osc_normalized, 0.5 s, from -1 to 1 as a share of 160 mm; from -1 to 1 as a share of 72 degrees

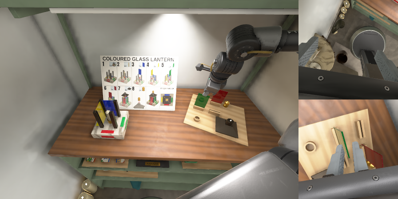R 459 -474 141, 30 -17 -94, 63 -70 33, 17. L 297 271 407, 16 7 -98, -13 -99 -9, 110. Base. Head -21 44. Camera 127 -30 539, 67 -26 -69, -37 -93 0

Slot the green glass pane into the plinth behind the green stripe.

[0.013, 0.004, -0.297, 0.110, 0.179, -0.007, 0.68, 0.000, 0.000, 0.000, 0.000, 0.000, 0.000, -1.00, 0.000, 0.000, 0.000, 0.000, 0.000]
